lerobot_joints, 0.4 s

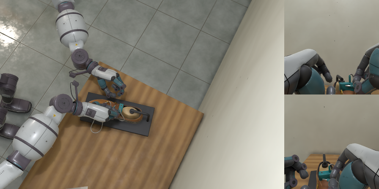R joints 95 45 -86 116 10 -66 121, 787 -61 113, 44 43 -79, 87 -43 24, 0, tips 24 47 134, 27 67 136, 9 56 79. L joints 74 43 -71 109 -34 -38 125, 797 6 113, 59 -61 -53, -74 -15 -65, 3, tips 24 -42 133, 27 -75 135, 9 -55 93. Torso joints 430. Base. Camera 935 -516 1613, -2 35 -94, 98 19 5
{"right_j1.pos": 94.8, "right_j2.pos": 45.4, "right_j3.pos": -86.0, "right_j4.pos": 116.0, "right_j5.pos": 9.8, "right_j6.pos": -66.4, "right_j7.pos": 121.5, "right_grip.pos": 0, "right_thumb_x.pos": 24.5, "right_thumb_y.pos": 47.3, "right_thumb_z.pos": 133.8, "right_index_x.pos": 27.4, "right_index_y.pos": 67.5, "right_index_z.pos": 135.9, "right_middle_x.pos": 8.9, "right_middle_y.pos": 55.7, "right_middle_z.pos": 78.8, "left_j1.pos": 73.7, "left_j2.pos": 42.9, "left_j3.pos": -71.0, "left_j4.pos": 109.1, "left_j5.pos": -33.8, "left_j6.pos": -38.0, "left_j7.pos": 124.5, "left_grip.pos": 2, "left_thumb_x.pos": 24.5, "left_thumb_y.pos": -41.7, "left_thumb_z.pos": 133.4, "left_index_x.pos": 26.7, "left_index_y.pos": -74.8, "left_index_z.pos": 135.1, "left_middle_x.pos": 8.7, "left_middle_y.pos": -54.8, "left_middle_z.pos": 92.8, "t1.pos": 430.2, "forward.pos": 0.0, "left.pos": 0.0, "turn_left.pos": 0.0}

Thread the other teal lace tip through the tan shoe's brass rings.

{"right_j1.pos": 95.3, "right_j2.pos": 44.5, "right_j3.pos": -90.4, "right_j4.pos": 116.4, "right_j5.pos": -2.6, "right_j6.pos": -67.3, "right_j7.pos": 114.9, "right_grip.pos": 0, "right_thumb_x.pos": 24.4, "right_thumb_y.pos": 54.2, "right_thumb_z.pos": 130.7, "right_index_x.pos": 28.4, "right_index_y.pos": 60.5, "right_index_z.pos": 131.8, "right_middle_x.pos": 8.9, "right_middle_y.pos": 55.7, "right_middle_z.pos": 79.0, "left_j1.pos": 75.7, "left_j2.pos": 43.7, "left_j3.pos": -72.3, "left_j4.pos": 109.5, "left_j5.pos": -27.6, "left_j6.pos": -37.8, "left_j7.pos": 122.9, "left_grip.pos": 2, "left_thumb_x.pos": 24.5, "left_thumb_y.pos": -41.3, "left_thumb_z.pos": 133.4, "left_index_x.pos": 26.7, "left_index_y.pos": -74.8, "left_index_z.pos": 135.1, "left_middle_x.pos": 8.7, "left_middle_y.pos": -54.8, "left_middle_z.pos": 92.4, "t1.pos": 430.6, "forward.pos": 0.0, "left.pos": 0.0, "turn_left.pos": 0.0}
